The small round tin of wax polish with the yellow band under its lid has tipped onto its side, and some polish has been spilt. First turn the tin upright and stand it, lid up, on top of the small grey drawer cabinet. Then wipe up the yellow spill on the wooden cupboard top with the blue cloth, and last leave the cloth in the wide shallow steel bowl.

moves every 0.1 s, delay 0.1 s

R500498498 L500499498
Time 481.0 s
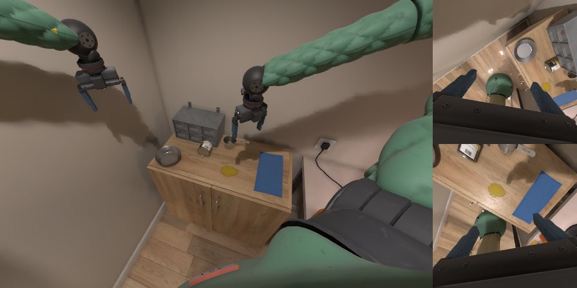C546 R531613370500600500590500544110e640500341 L402586378500600500590500544110e356479270

R500496498 L499496498
R500490499e494491506 L499490498e501497508
R499482499e493482506 L499481499e501488508
R499474498e494475505 L500474499e502482508
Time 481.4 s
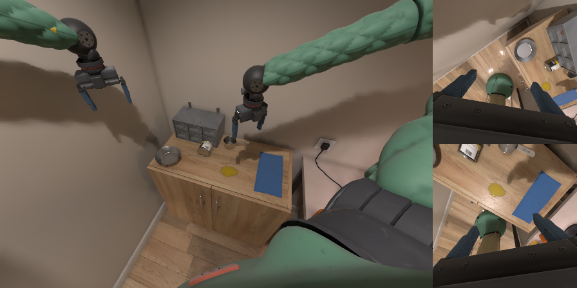C546 R531613370500600500590500544110e640500341 L402586378500600500590500544110e356478270

R500472497e495477503 L500473498e501483507
R500471498e496477503 L500472498e501483507
R500474499e494477505 L499474498e501484508
R500477499e493477506 L499477498e501484508
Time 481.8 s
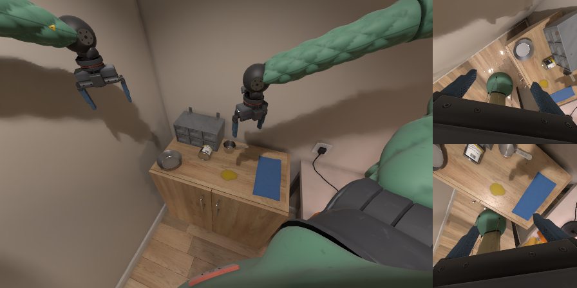C546 R531611370500600500590500544110e641501340 L402584378500600500590500544110e356479270

R500479499e493478507 L499479499e502484509
R500478498e494478506 L499479499e502484509
R499480498e493478507 L500480498e502485509
R499486498e492482508 L500486497e501489510
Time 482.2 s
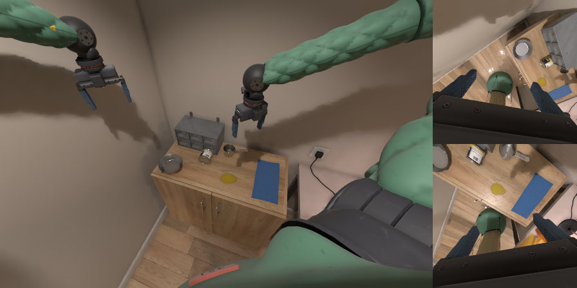C546 R531611370500600500590500544110e641501340 L402585378500600500590500544110e356479269

R500494498
hold
hold
hold
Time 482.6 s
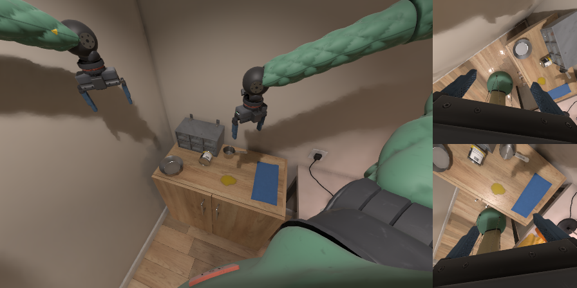C546 R531613370500600500590500544110e640500341 L402586378500600500590500544110e356479270

hold
hold
hold
R501498499500501500500
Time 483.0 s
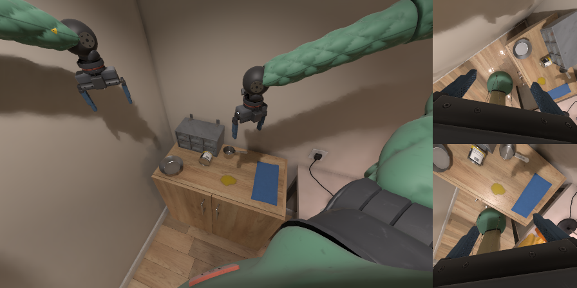C546 R531613370500600500590500544110e640500341 L402586378500600500590500544110e356478270

R503498500
R504499502501502500500
R506499502501503500500
R507499503501504501500e500501500
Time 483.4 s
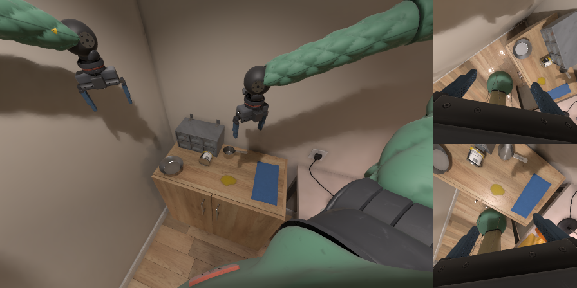C546 R533613371500600500591500542110e642501340 L402586378500600500590500544110e356479270

R508499503500504501500
R509499504501504501500
R510500505501505501500
R511500505501506501500e503503498
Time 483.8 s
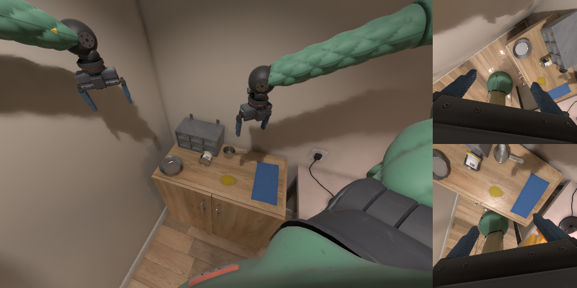C546 R536614374498600501593502536110e646504337 L402586378500600500590500544110e356478270

R513501506500506501500e503502498
R513501506500506501500e505504497
R514502507500507501500e507508497
R515503507501508501500e508509496
